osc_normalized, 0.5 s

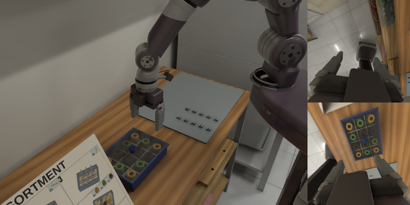R 428 -318 197, 1 0 -100, 44 -90 1, 94. L 425 232 267, 0 0 -100, 0 -100 0, 94. Base. Camera 682 311 727, -34 -75 -56, -91 40 0

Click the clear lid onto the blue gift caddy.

[-0.082, 0.027, 0.010, 0.000, 0.000, 0.000, -0.99, 0.002, 0.000, -0.001, 0.000, 0.000, 0.000, -1.00, 0.000, 0.000, 0.000]
